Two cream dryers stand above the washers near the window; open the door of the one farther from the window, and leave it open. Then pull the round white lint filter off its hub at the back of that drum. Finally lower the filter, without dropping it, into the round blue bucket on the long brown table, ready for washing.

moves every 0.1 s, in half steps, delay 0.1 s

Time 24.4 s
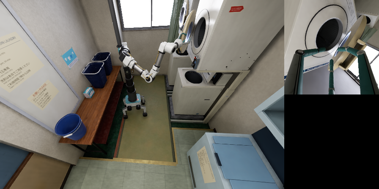C548 R608606535568500573427499568049t500468700i527515699m473516700e513687480

R534466585
R534468585
R529468584
R500470583500502500500
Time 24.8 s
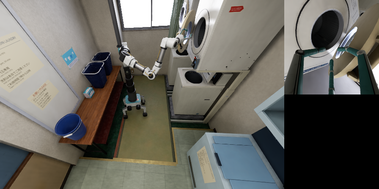C548 R613601548569500573427499569049t500468700i527515699m473516700e520682487

R466470584500504500500e524492542
R434468591e520500543
R416468597500504500500e522500549
R411470604500506500500
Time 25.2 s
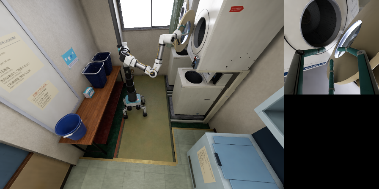C548 R608596562570500572428500570049t500468700i527515699m473516700e524680493

R409474608
R410476609500506500500
R408478610e533478573
R413482614503506500500e536474586
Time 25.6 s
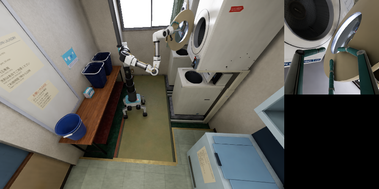C548 R593592580572501569431500572049t500468700i527515699m473515700e528679500

R419484618e536468596
R426488624500506500500e535462602
R433488627500506500500e532454611
R442490632500506500500e528452619
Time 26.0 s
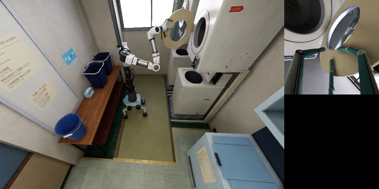C548 R579589602575500567433500575049t500468700i527515699m473515700e534674517

R452492635500506500500e522452624
R462494635500506500500
R472496627500506500500
R478498613
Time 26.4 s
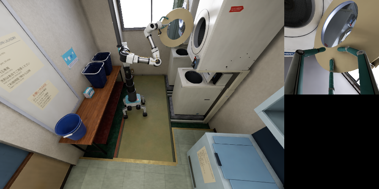C548 R572588623577500564436499577049t500468700i527515699m473515700e537667533

R487500588498506501500
R503508530492512499500
R521516471483518498500
R539528420476526495500
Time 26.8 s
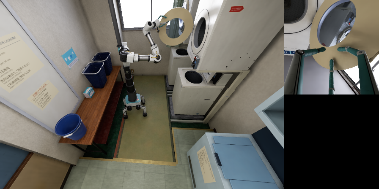C548 R571589633580502559441503580049t500468700i527515699m473515700e537663540

R549534390471532495500
R553540379466536495500e504480446
R555540378465538497500
R555542378465538497500
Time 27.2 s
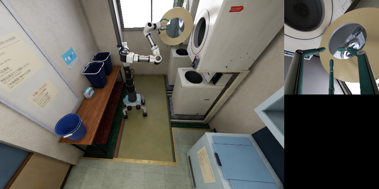C548 R578595616589507545454516587050t500468700i527515699m473515700e538662531

R555542378464538495500
R557544376464538495500
R557544376464538495500
R558544378465538497500
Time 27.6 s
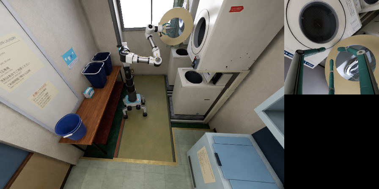C548 R586602596596512524473535590050t500468700i527515699m473515700e537661519

R558544378465538497500
R557544381465538497500
R555542385466536495500
R548538398470532497500
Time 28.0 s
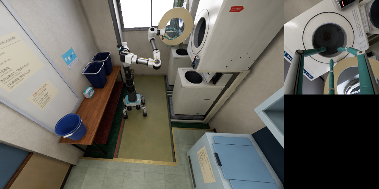C548 R595609576599512502492552585050t500468700i527515699m473515700e534661505

R542532413475526497500
R531522441483518498500
hold
hold
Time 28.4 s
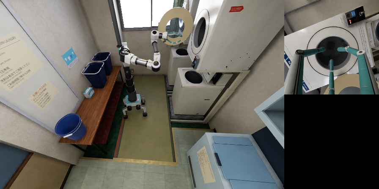C548 R601614561599509486505564577050t500468700i527515699m473515700e530661496

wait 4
R503500498
hold
hold
R503500498 B503501500
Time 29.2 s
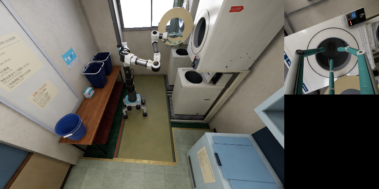C548 R601614561599509486505564577050t500468700i527515699m473515700e530661496

B510502500
B522504500
B535506500
B548508499
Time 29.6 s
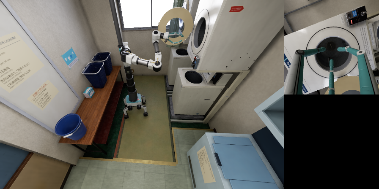C548 R608614562599509485505563577050t500468700i527515699m473515700e538661499

B555510500
B560512500
B564513500
B566513500
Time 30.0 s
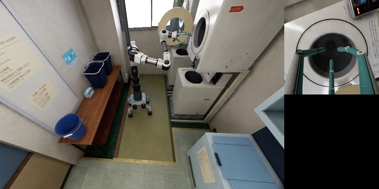C548 R629614568599509486505563577050t500468700i527515699m473515700e556660505

B566512500
B564511500
B560510499
B553509499
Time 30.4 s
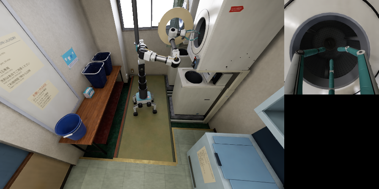C548 R659614578598509485505564577050t500468700i527515699m473515700e589660516

B545508500
B535506500
B524504500
B512502500
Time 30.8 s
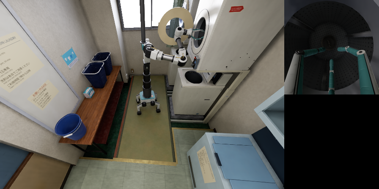C548 R675614582598509485505564577050t500468700i527515699m473515700e604660520

hold
hold
hold
hold
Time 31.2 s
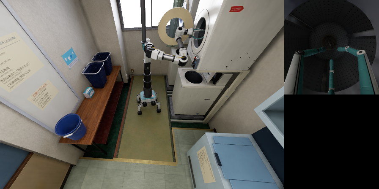C548 R675614581598509485506564577050t500468700i527515699m473515700e605660520

hold
hold
hold
hold
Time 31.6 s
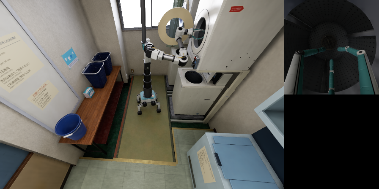C548 R675614582598509485506564577050t500468700i527515699m473515700e605660520

hold
R528498501488500504500t500504500i497498500m503498500
R562496498475500507500t500511497i487492496m514492496
R596496494463500511500t500502500i499499500m502499500
R614498491455498514500t500499501i502501501m498501501
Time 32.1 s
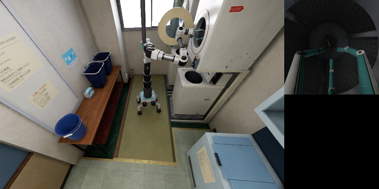C548 R678614582598510485505567574038t500474699i522512698m478512699e605659520

R621496491453498514500i505503502
R624496491451498515500
R624496491451498515500
R625496493451498515500
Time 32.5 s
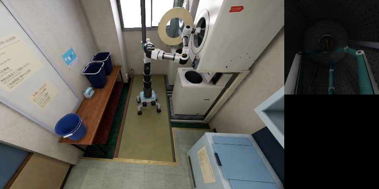C548 R700614579597514482497585552041t500473700i524513699m477513700e606651521

R625496493451498515500
R624496494450498513500
R628496493453498514500
R631496493454496512500
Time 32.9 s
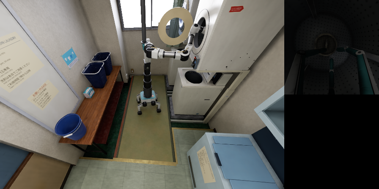C548 R718615577596517478490595531041t500473700i524513699m477513700e608645525

R635496492463496511500
R635498492470498507500
R622496495481498505500
R604496498
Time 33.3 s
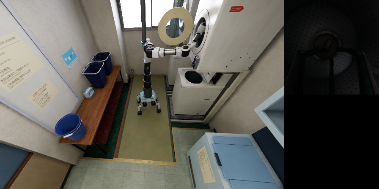C548 R742615575595519475483598508041t500473700i524513699m477513700e611637541

R580496499
R558496501
R534496502
hold
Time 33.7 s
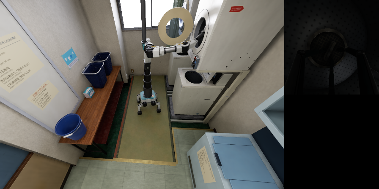C548 R756615574595519475482598505041t500473700i524513699m477513700e611634554

hold
hold
R496498501
hold
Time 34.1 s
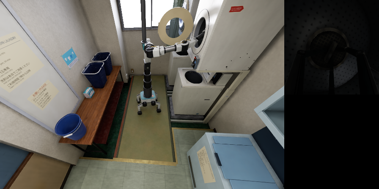C548 R758615574595518475482598505041t500473700i524513699m477513700e611634556

Rt500506500i496498500m505497500
hold
Rt500506500i496498500m505497500
Rt500506500i496498500m505497500
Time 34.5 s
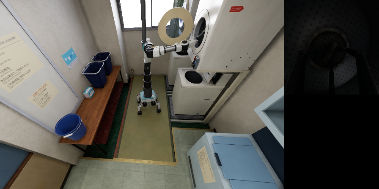C548 R758615574595518475482598505030t500479700i520511699m482510700e611634556

Rt500506500i496498500m505497500
Rt500501500i496498500m505497500
Ri496498500m505497500
Ri496498500m505497500
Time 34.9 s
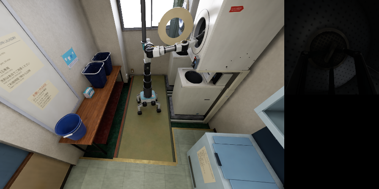C548 R758614574595518475482598505021t500482700i515509699m487507700e611634556

Ri496498500m505497500
Ri496498500m505497499
Ri496498500m505497499
Ri496498500m505497499
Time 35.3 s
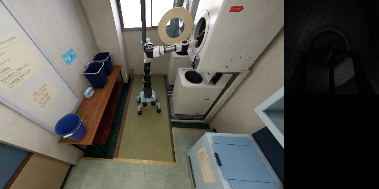C548 R758615574595518475482598505013t500481700i510506699m493504700e611634556

Ri496498500
Ri496497500m504497500
Ri496497500
Ri495497500
Rt500512496i487492494m514491493
Rt500532486i464479477m537478476
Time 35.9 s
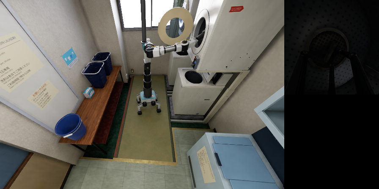C548 R758615574595519475482598505008t500481700i505504701m495504701e611634556

Rt500549474i446468455m555467454
Rt500552471i442466450m559465448
Ri443466450
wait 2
R485496504t500550473i444466451
R481496505
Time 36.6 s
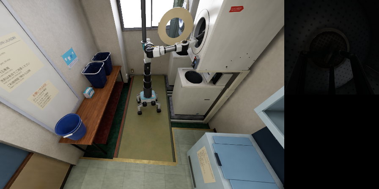C548 R758615574595518475482598505003t500485697i503503698m497503699e611634556

R471496505
R459496506
R446496506
R442498504
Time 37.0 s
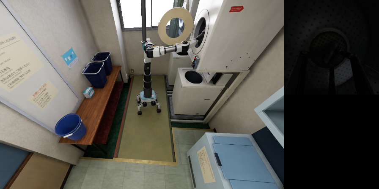C548 R755614575595518475482598505003t500485697i503503698m497503699e611635552

R424498505e493510422
R399496509500498503500e490512414
R373494509e486514405
R360494508501496504500e481514406
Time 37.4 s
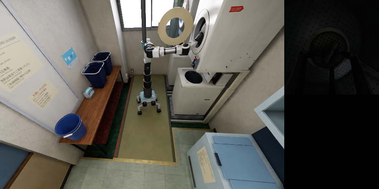C548 R742614575595519476482598505003t500486697i503503698m497503699e610637536

R353494509501496504500e480512415
R350496511501496504500
R347496511500496507500
R347496511500494507500
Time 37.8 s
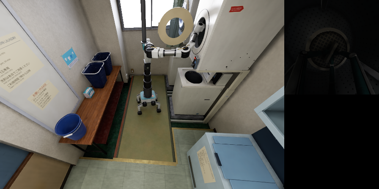C548 R723614576595520478480598505003t500486697i503503698m497503699e607639525

R349496510500494510500
R349498510501494512500
R350500509501492514500
R350500509502492516500
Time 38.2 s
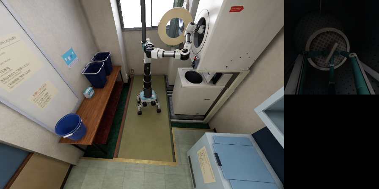C548 R696615578595525482475597505003t500486697i503503698m497503699e603640515

R350500509502490516500e482484466
R350502509502490519500e475460461
R350504511502490519500e465434451
R352508510503490523500e453412445
